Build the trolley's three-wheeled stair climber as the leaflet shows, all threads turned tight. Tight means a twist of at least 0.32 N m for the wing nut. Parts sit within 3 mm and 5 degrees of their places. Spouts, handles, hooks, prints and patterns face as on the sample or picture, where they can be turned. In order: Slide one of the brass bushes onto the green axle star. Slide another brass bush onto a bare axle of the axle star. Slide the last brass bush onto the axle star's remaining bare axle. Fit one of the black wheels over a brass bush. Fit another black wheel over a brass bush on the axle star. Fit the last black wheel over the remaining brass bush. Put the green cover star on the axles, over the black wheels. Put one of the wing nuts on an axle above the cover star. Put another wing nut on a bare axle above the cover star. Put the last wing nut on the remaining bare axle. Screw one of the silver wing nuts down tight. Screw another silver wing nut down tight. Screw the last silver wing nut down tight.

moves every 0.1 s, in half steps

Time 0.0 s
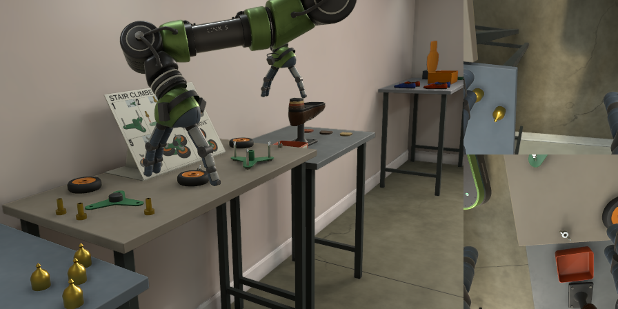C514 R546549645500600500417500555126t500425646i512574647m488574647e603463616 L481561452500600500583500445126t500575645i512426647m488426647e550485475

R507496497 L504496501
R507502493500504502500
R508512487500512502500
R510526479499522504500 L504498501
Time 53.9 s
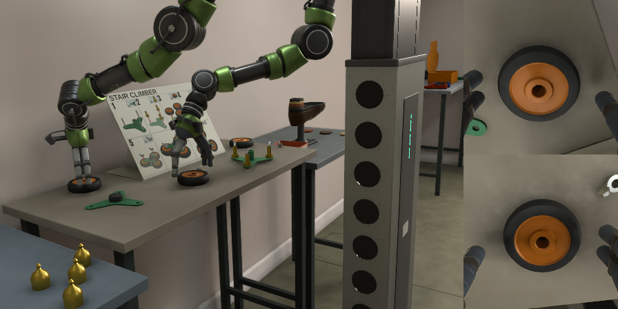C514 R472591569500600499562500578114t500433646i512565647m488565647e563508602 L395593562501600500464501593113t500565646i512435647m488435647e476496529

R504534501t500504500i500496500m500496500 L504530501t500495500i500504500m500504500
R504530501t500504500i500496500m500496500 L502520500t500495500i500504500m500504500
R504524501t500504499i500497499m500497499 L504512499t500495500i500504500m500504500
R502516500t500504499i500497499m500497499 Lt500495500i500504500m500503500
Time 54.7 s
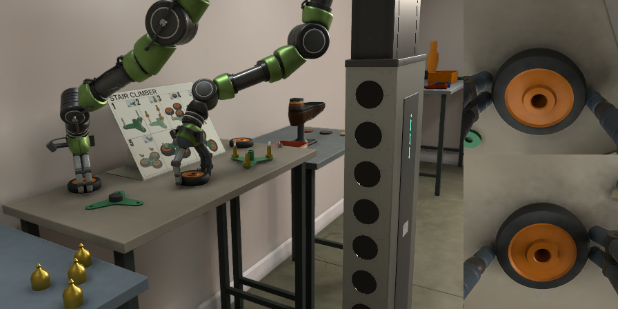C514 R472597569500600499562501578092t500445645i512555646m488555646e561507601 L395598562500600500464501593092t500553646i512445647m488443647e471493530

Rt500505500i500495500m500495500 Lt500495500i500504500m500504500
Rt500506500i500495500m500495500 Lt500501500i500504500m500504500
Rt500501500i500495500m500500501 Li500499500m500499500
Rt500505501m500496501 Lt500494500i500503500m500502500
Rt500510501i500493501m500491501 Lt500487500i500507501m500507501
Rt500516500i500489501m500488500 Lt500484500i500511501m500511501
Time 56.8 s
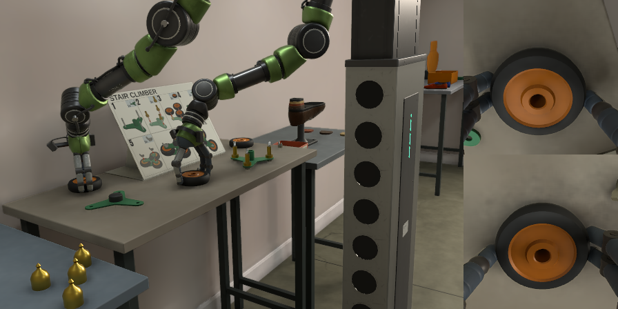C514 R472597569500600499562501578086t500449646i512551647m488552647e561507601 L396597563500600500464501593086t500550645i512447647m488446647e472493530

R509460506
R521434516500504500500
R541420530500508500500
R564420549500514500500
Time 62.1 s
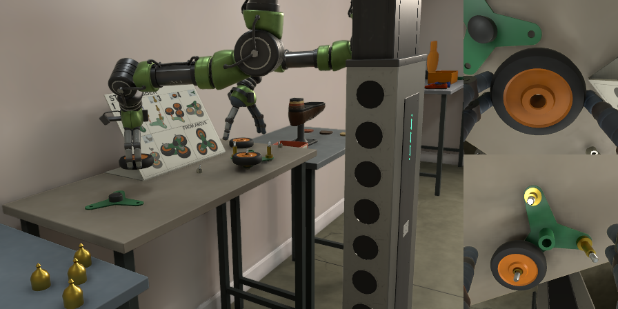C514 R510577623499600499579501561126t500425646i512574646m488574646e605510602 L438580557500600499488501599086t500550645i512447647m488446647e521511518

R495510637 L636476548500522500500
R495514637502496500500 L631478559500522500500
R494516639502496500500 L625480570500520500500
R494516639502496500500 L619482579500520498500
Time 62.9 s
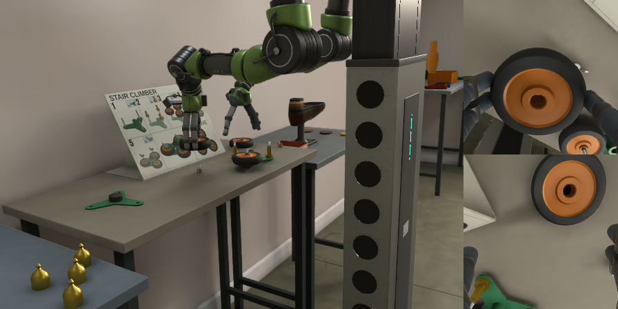C514 R508583667500600499576501565126t500425646i512574647m488574646e581511616 L476574582499600498510502600086t500550645i512447647m488446647e538510507

R497514605 L591490615502518498500
R497510579 L586492620502516498500
R499506547 L581494623502516498500
L575496624500516500500
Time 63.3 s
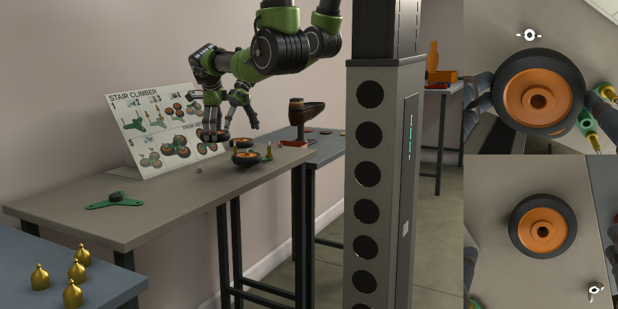C514 R508585680500600499575501566126t500425646i512574647m488574646e574508626 L490573601500600499519501598086t500550645i512447647m488446647e532511509

L570498627500516500500
R502498500 L565502630502516498500
R502498498500498500500 L556510624502516498500
L547520610502516498500
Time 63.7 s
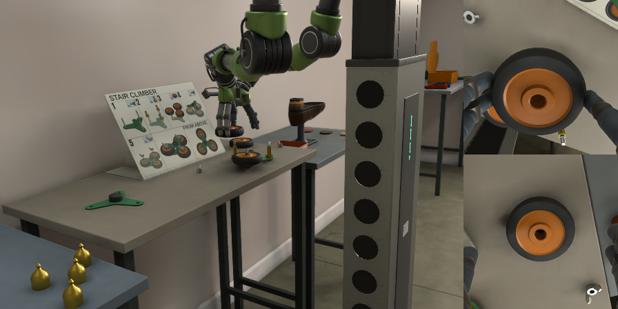C514 R508585681500600500575501566126t500425646i512574647m488574646e574508627 L500574621500600498528502596086t500550645i512447647m488446647e525511522

R500498498 L530530577
L517534542
L507526516
hold
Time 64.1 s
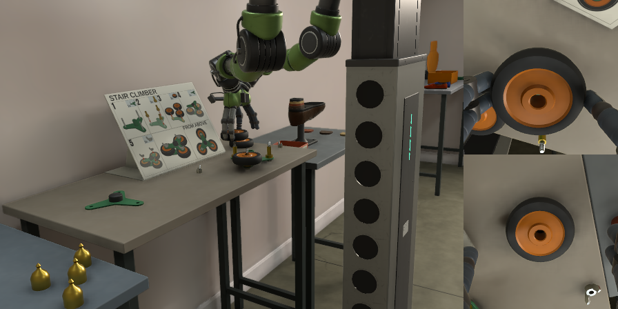C514 R508585681500600499575501566126t500425646i512574647m488574646e574508627 L503579629500600499531501595086t500550645i512447647m488446647e522510530

hold
L500500498500502500500
L500500498
hold
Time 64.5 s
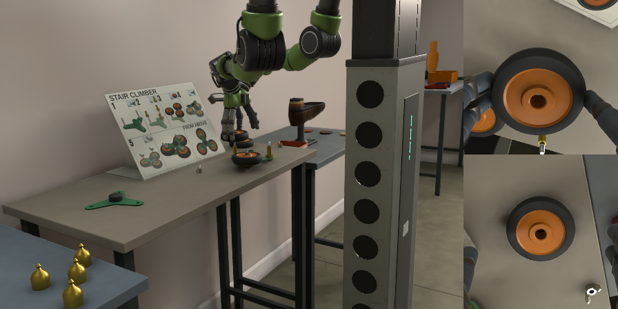C514 R508585681500600499575501566126t500425646i512574647m488574646e574508627 L503580629500600499532501595086t500550645i512447647m488446647e522510531

hold
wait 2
R501498496 L499500494
hold
R499498496
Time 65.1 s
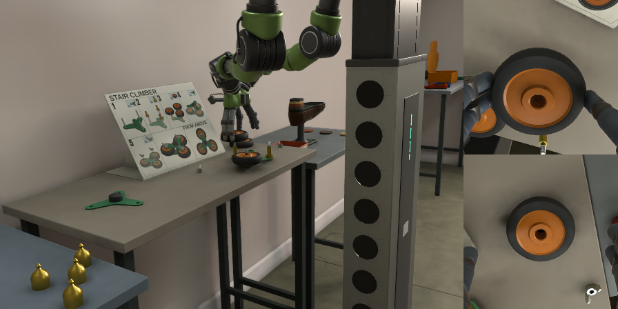C514 R508585681500600499575501566126t500425646i512574647m488574646e574508627 L502580628500600499532501595086t500550645i512447647m488446647e522510531

hold
hold
hold
R500508498t500505500i500495500m500494500 L500502498
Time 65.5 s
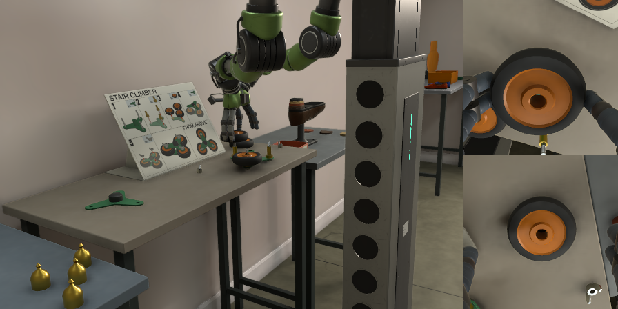C514 R508585680500600499575501566126t500425646i512574647m488574646e574508627 L502580628500600499532501595086t500550645i512447647m488446647e522510531

R503520496502500498500 L500504498
R501530496t500504500i500496500m500495500 L500508498
R501534496t500504500i500496500m500495500 L500512498
R500536498t500504500i500496500m500495500 L501524496
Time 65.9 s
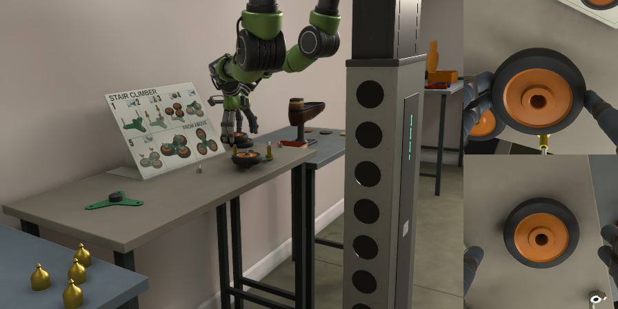C514 R508590680501600500575500566117t500432646i512567647m488566647e573508628 L502582628500600499532501595086t500550645i512447647m488446647e522510531

R500536498t500504500i500496500m500495500 L500536498
R500534498t500504500i500496500m500495500 L501544496
R500530498t500504500i500496500m500495500 L500546498
R500522498t500504500i500496500m500495500 L501538496
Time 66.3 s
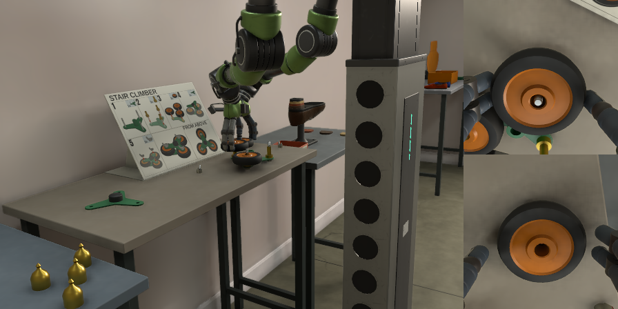C514 R508596680501600500575500566106t500437646i512562647m488559647e571507630 L502589628500600499532501595086t500550645i512447647m488446647e522510532

R500514498t500504500i500496500m500495500 L500528498
Rt500504500i500496500m500495500 L500518498
Rt500504500i500496500m500495500 L502512498
R503500496t500504500i500496500m500495500 L502508498
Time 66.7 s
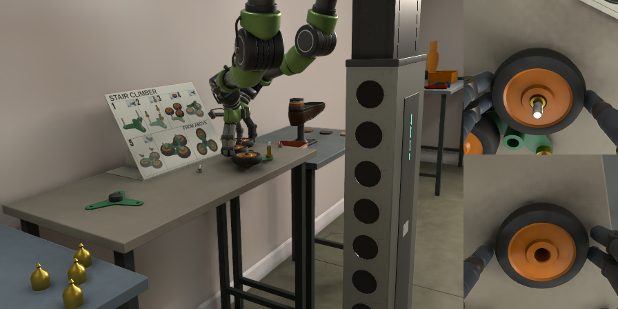C514 R507597680500600500575500566096t500442646i512557647m488554647e571507630 L502592628500600499532501595086t500550645i512447647m488446647e521510533

Rt500504500i500496500m500495500
Rt500504500i500496500m500495500 L500500498
Rt500504500i500496500m500495500
Rt500499500i500496500m500500501
R500498498i500496500
Ri500496500
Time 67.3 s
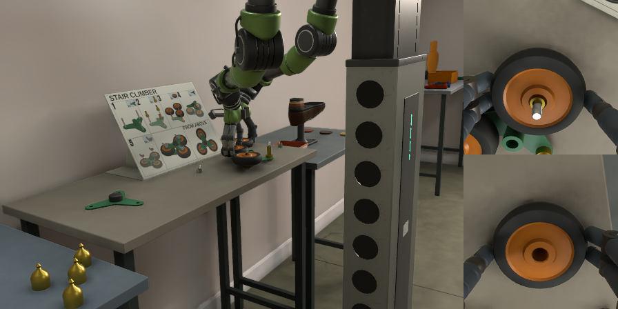C514 R508597680500600500575500566090t500444646i512551647m488552647e571507630 L502592628500600499532501595086t500550645i512447647m488446647e521510534

Ri500501500m500501500
Rt500505500i500497500m500497500
Rt500511500i500493500m500493500
Rt500515500i500489500m500490500
Rt500513500m500490500
Rt500514500i500487500m500488500 Lt500493500i500506500m500505500
Lt500501500i500500501m500500501
Lt500501500i500499500m500499500
Lt500503500i500498500m500498500
Lt500503500i500497500m500497500
Lt500511500i500492500m500492500
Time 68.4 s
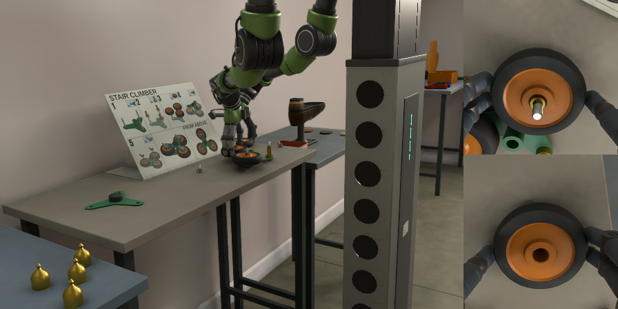C514 R508597680500600500575500566086t500447645i512550647m488550647e571507630 L502593628500600499532501595092t500553645i512444647m488444647e521510534

Lt500513500i500491500m500491500
Lt500509501i500495500m500495500
hold
Lt500501500
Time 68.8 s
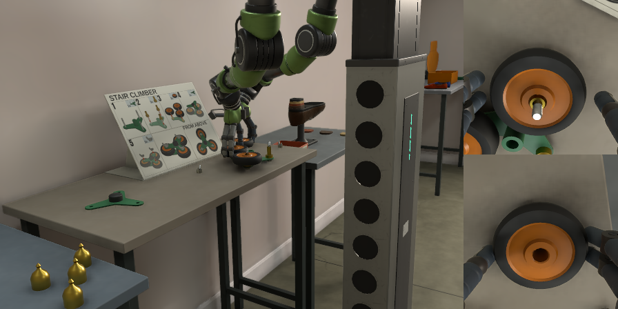C514 R508597680500600500575500566086t500447645i512550647m488550647e571507630 L502593628500600499532501595112t500565646i512436647m488436647e521510534

R500490498 L500490498
R500478498 L500474498
R504456489500496500500 L501450496
R511434472502488500500 L499426496
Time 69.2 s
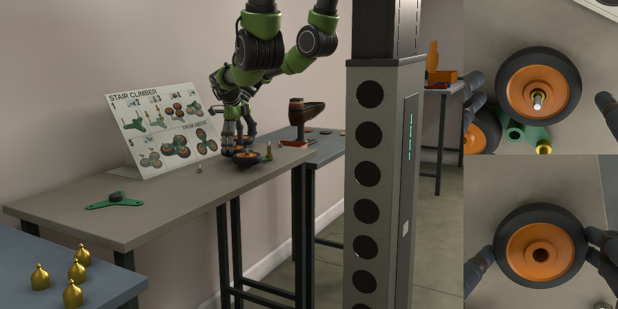C514 R508593680500600500574500567086t500447645i512550647m488550647e572507629 L502588628500600499532501595112t500565645i512436647m488436647e522510533

R522424445500478500500 L484420477500502500500
R533426419500470500500 L458432443500508500500
R541434400500466500500 L435454411500514498500
R545444388500464500500 L418474393500516498500
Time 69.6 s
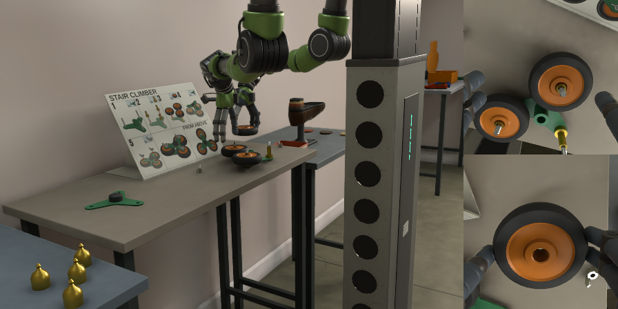C514 R513582667500600501563499578086t500447645i512550647m488550647e579510619 L495578620500600499536501593112t500565645i512436647m488436647e523511526

R546452383500462500500 L413488386500516500500
R549458381498462500500 L410498383500516500500
R549464379498464500500 L410504382500514500500
R551468379498464498500 L412506384500514500500
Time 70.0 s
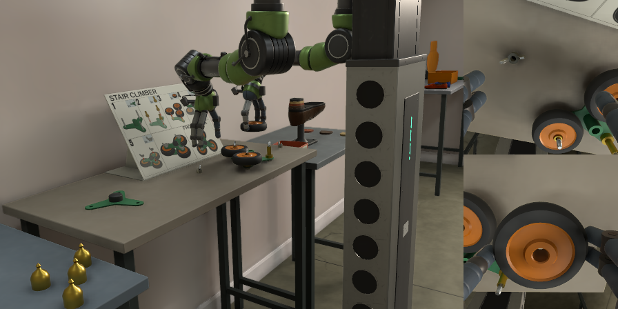C514 R520576648500600501545499589086t500447645i512550647m488550647e590511607 L480577601501600500544500590112t500565645i512436647m488436647e525511519

R551474379500462498500 L412506384500514502500
R551480379500460500500 L412508384500514502500
R548494387498462500500 L410510382500514502500
R540514404498464500500 L410512383498512500500
